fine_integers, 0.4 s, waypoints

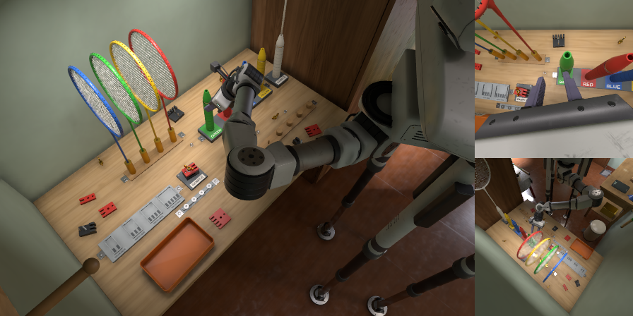R 711 -147 222, 57 -15 -81, -24 -97 0, 36. Base. Camera 455 554 1092, 12 -51 -85, -97 -23 0
71073,-14742,22160,28907,-3544,9473,3565,0,0,0

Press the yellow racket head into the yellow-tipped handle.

81146,-5815,14409,26941,-5840,11100,3565,3,9,4
